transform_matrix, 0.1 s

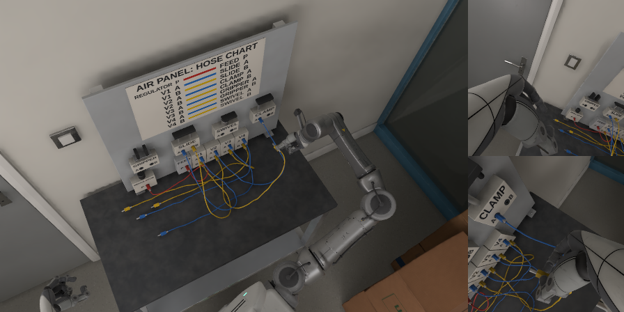R 476 -555 263, 38 71 -59, 7 -66 -75, 0, tips 18 40 123, 19 62 123, 7 49 68, -11 47 61. L 463 277 449, 15 -79 -59, -97 -24 8, 13, tips 16 -30 122, 18 -72 123, 7 -47 80, -11 -43 71. Base. Camera 10 137 1598, 36 -35 -87, -66 -75 2
right matrix: 0.922 0.070 0.380 0.476 -0.243 -0.660 0.711 -0.555 0.300 -0.748 -0.592 0.263; gripper: 0.000; thumb: 0.018 0.040 0.123; index: 0.019 0.062 0.123; middle: 0.007 0.049 0.068; ring: -0.011 0.047 0.061
left matrix: 0.203 -0.968 0.147 0.463 -0.558 -0.238 -0.795 0.277 0.805 0.079 -0.589 0.449; gripper: 0.013; thumb: 0.016 -0.030 0.122; index: 0.018 -0.072 0.123; middle: 0.007 -0.047 0.080; ring: -0.011 -0.043 0.071
base: 0.000 0.000 0.000

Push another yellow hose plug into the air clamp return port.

right matrix: 0.896 -0.048 0.442 0.516 -0.376 -0.613 0.695 -0.605 0.238 -0.788 -0.567 0.249; thumb: 0.019 0.057 0.115; index: 0.022 0.046 0.115; ring: -0.011 0.047 0.060
left matrix: 0.203 -0.968 0.146 0.463 -0.558 -0.237 -0.796 0.277 0.805 0.080 -0.588 0.449; thumb: 0.017 -0.030 0.123; middle: 0.007 -0.047 0.079; ring: -0.011 -0.044 0.070
